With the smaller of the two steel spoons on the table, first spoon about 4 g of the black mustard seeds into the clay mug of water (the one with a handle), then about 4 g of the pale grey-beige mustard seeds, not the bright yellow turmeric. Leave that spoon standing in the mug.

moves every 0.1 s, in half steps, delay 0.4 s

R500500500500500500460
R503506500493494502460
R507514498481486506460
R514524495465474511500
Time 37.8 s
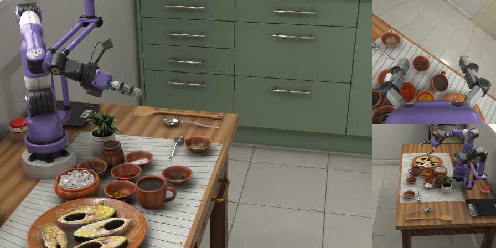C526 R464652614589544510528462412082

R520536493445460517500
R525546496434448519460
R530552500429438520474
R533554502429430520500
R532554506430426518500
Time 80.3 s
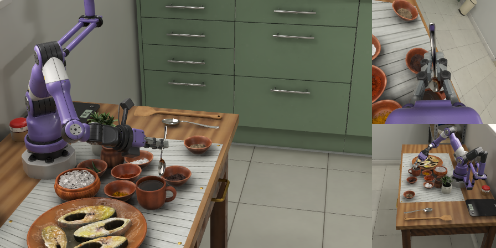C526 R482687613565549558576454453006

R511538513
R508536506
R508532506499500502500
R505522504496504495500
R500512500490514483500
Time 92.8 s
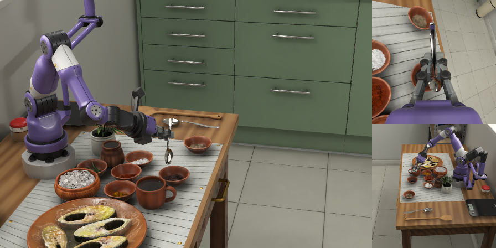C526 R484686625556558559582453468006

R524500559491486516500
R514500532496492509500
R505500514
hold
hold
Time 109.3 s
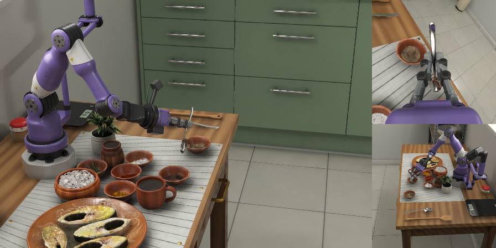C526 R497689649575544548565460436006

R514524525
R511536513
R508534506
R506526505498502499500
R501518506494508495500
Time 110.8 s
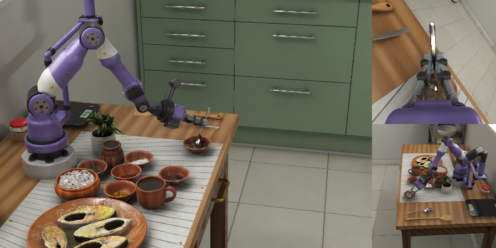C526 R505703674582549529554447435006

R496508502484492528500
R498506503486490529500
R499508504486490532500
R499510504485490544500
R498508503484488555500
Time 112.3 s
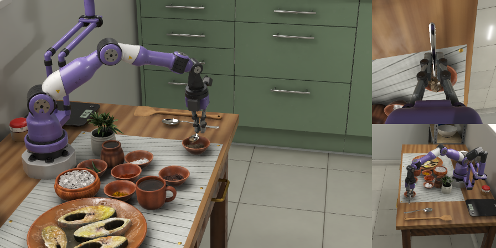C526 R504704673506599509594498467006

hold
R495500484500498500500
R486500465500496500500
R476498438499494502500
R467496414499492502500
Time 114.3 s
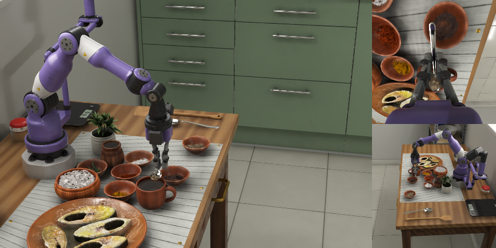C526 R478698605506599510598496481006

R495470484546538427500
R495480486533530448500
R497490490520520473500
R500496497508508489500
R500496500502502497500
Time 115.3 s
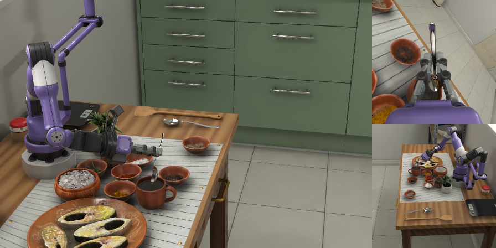C526 R475686600588535532547442434006

R507498518500496503500
R516498539501492506500
R527502564500488510500
R537504589502484514500
R542506608503480517500
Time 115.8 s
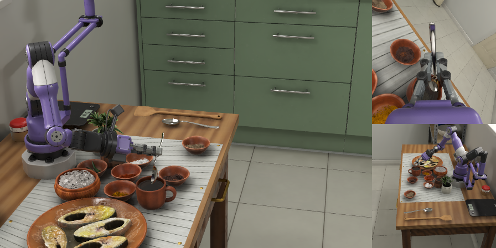C526 R475686600588535532547442434006

R547508619501478518500
R547512621501478518500
R547514621501478518500
R550516621501480518500
R550516618501484518500
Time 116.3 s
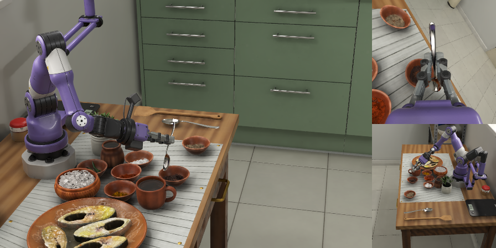C526 R484687620579544543561449440006

R546518610501486518500
R542518598501490516500
R531514572502494511500
R520514547502496507500
R514524525
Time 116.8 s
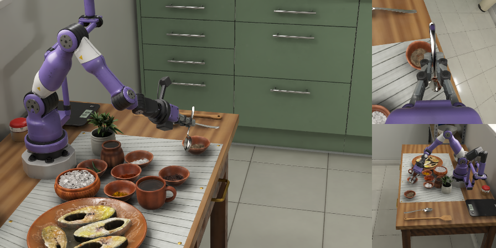C526 R498691653560556557580462453006

R510534510
R509534504500500500500
R508528503498500499500
R504518501493508492500
R500510497487518483500
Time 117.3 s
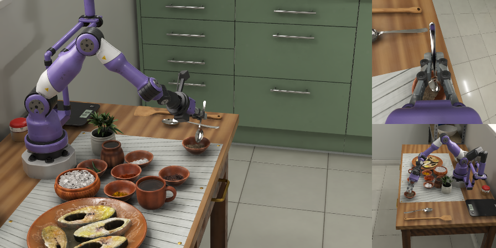C526 R506698671551561561586470458006

R497506498484520478500
R498506496484520478500
R498506496484520478500
R497508498484518478500
R494508498483514483500
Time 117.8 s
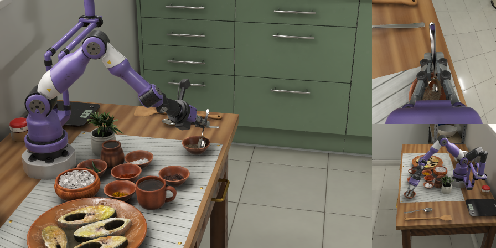C526 R507703671561560552579460453006

R488508499483510485500
R487506501485508487500
R488508503484508488500
R485508507485506494500
R484508508487502501500
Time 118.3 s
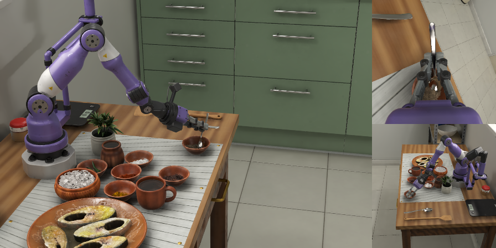C526 R506705671579553532561439450006

R482504511492498507500
R481500513499496512500
R486504512495492521500
R494506505489488529500
R499506502486488532500
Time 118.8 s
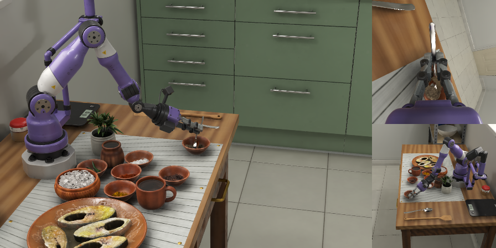C526 R502707672583551522555429456006

R499506502484490533500
R499508502479490546500
R497508500476488559500
R503504500487490562500
R510498497500492562500
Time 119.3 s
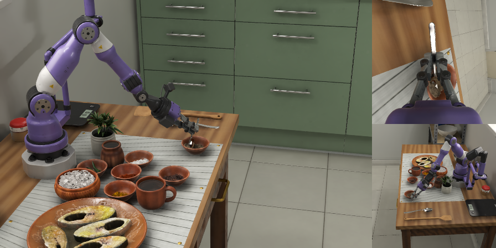C526 R499708674569569523572439466006

R514494495498494553500
R515488496490496535500
R510480500484500518500
R497460500490500510500
R491454496498500506500
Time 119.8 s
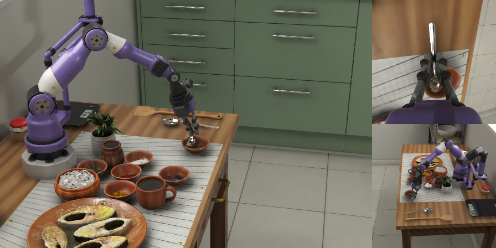C526 R501709674517597517597486481006

R495472496
hold
hold
hold
hold
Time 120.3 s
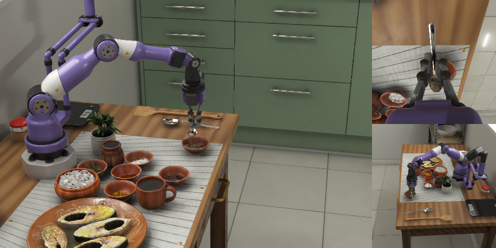C526 R501701673503600509598499483006

hold
R493500482
R486498462500498500500
R477498436499498502500
R469498413
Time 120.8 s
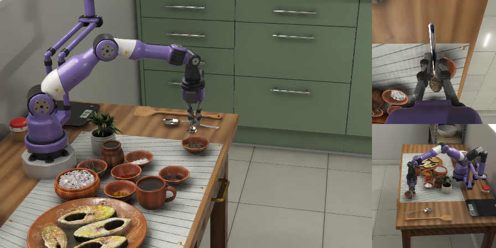C526 R501701673503600509598499483006

R464496397499498502500
R461496387
R460498382496500502500
R460496382496502502500
R462496383496504502500
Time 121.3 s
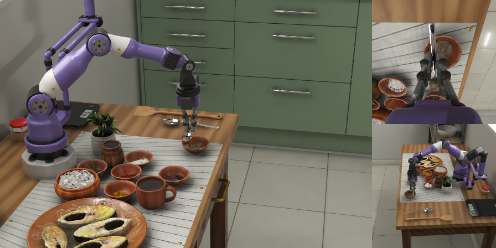C526 R495700657503599510599499484006

R462498383
R463498391496502502500
R468496402496502502500
R477498426
R485498452501502496500
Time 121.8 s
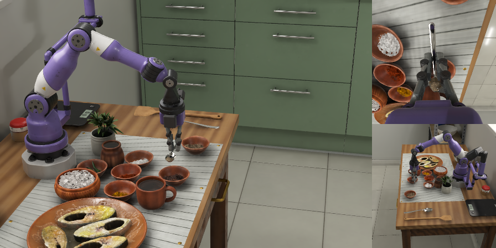C526 R484699625502600509598499482006

R493486472518504469500
R495472486538506438500
R494464491548514421500
R494464491551524413500
R494466488549532417500
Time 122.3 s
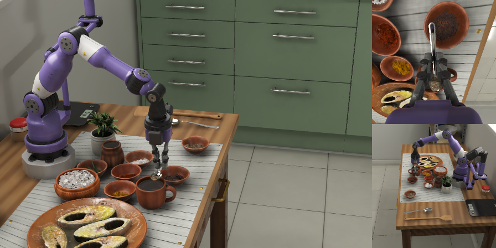C526 R478698605506599510598496481006

R495470484547538425500
R495480484535530449500
R497490490520520473500
R500496497508508489500
R500496500502502497500
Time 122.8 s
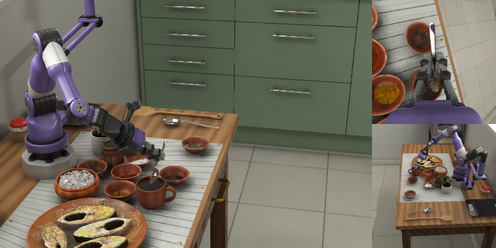C526 R476690602569563536572448454006

hold
R502498501
hold
R500500500
hold
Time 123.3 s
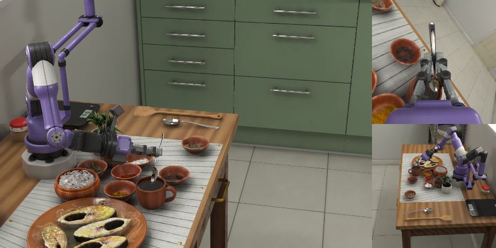C526 R475686600588535532547442434006

hold
hold
R508500516502500501500
R516498536503500502500
R528498563505500506500
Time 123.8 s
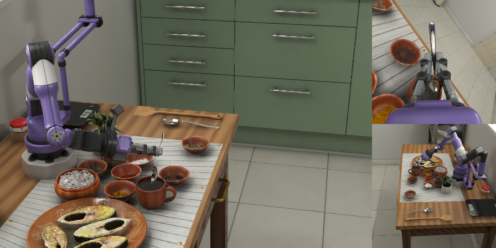C526 R476686600588535532547442434006

R541502587506500509500
R548504604507498510500
R551506614509498511500
R554508616511500513500
R554508616512502511500
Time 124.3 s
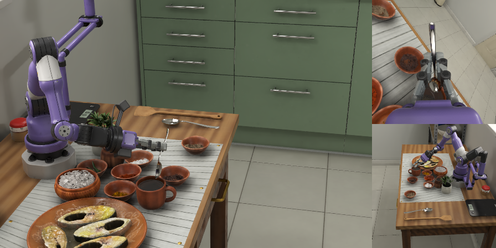C526 R481686610587537533549446432006

R553512618510502510500
R552514615511502508500
R551514607511504508500
R545514595510506507500
R532510571506506505500
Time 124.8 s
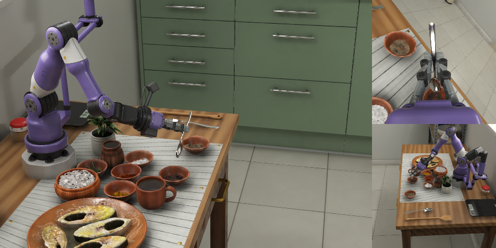C526 R494688638583543536554456428006

R521510545505504504500
R515524523
R512536511
R509534504
R506528505498502499500
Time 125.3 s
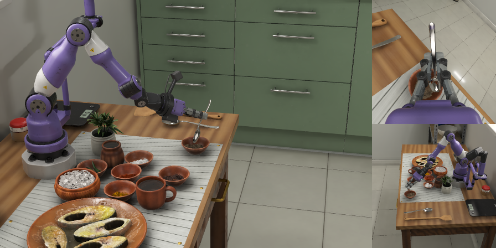C526 R507692666581546536553467422006

R502518507494508495500
R498510506488516493500
R494506508483518493500
R495504511481518491500
R493508512477514498500
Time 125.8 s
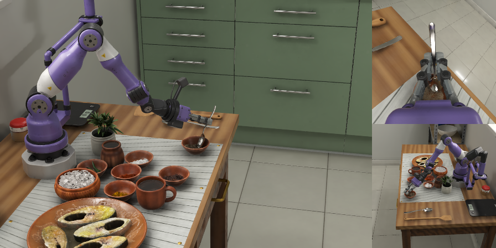C526 R510700669582546534552466421006

R492512511472508507500
R490514507472504512500
R491516506472502514500
R488516503476498519500
R483516500479496522500
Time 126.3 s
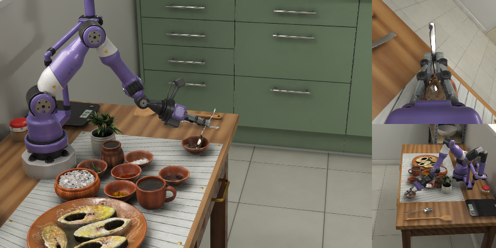C526 R508702672587546514539450423006

R487512501487492525500
R495508504492490529500
R500506503492492531500
R500508503492492534500
R499510504493490547500
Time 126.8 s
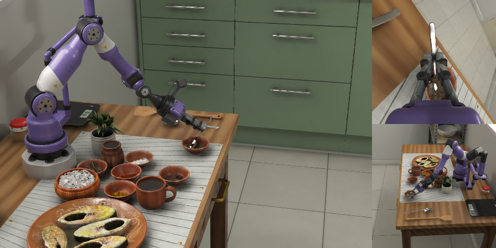C526 R504707673578562502549441436006

R498510503496488559500
R504504498507488565500
R511496491517492562500
R514490488507496545500
R513486489493498527500
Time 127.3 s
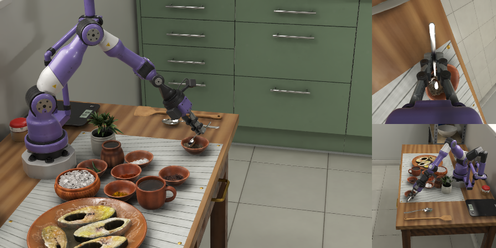C526 R504709674549587503574460445006

R505470494493500517500
R492452494499500509500
R492464494
R497488498
R500498500
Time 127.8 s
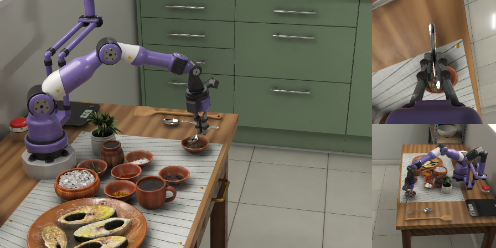C526 R507706672508599508586497449006

hold
hold
hold
hold
hold
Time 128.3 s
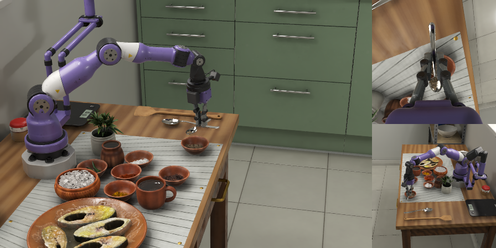C526 R506700671506600508586499449006

hold
hold
hold
hold
hold
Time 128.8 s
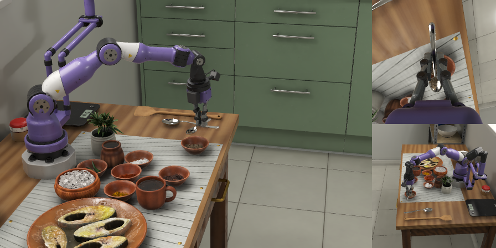C526 R506700671506600508586499449006

hold
hold
hold
hold
hold
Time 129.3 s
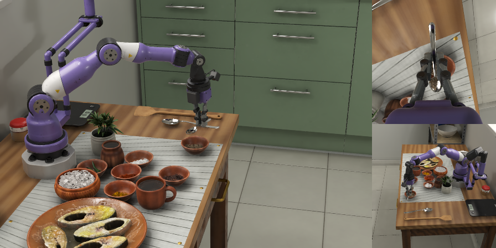C526 R506700671506600508586499449006

hold
hold
hold
R496500485499504502500
R493500465499510502500
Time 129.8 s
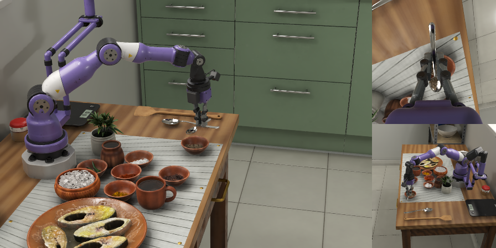C526 R506700671506600508586499449006

R489498440500518500500
R484496417500524500500
R482498400499528502500
R480498389499532502500
R479496386499534502500
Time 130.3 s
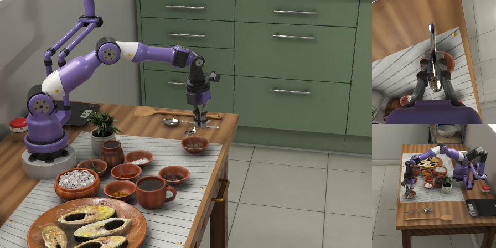C526 R505700666506600507583499444006

R479498386498536503500
R478498385498536503500
R476496383499536502500
R475498385499536502500
R475498388496536502500
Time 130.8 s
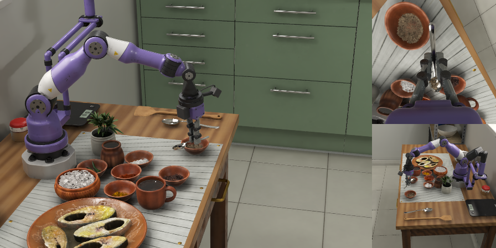C526 R500700637507600506563500422006

R478498395496532502500
R480498409499528502500
R484498431499522502500
R490494453499514494500
R492478474507506463500
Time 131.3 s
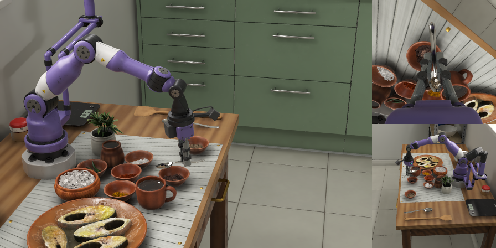C526 R493699606507600503534500406006

R490460490515500429500
R481450499519500413500
R474452498521500411500
R471460496520500415500
R471468496516500425500
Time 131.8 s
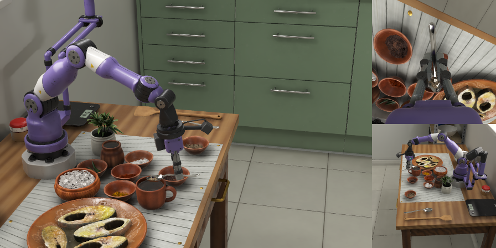C526 R490697592519598504520500402006

R478480496509500447500
R488496496506500472500
R494522498
R496544499
R497554500498500506500
